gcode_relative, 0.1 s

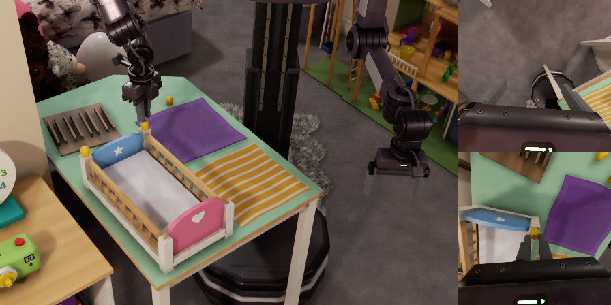R 170 -372 902, 0 0 -100, -84 54 0, 15. L 450 264 909, 0 -1 -100, 0 -100 1, 110. Base. Camera 1531 -169 1964, -75 2 -66, 0 100 4

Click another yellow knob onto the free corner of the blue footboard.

T1 G91 G1 X0.8 Y-0.2 Z-0.8 A0.0 B0.0 C0.0 S0.3
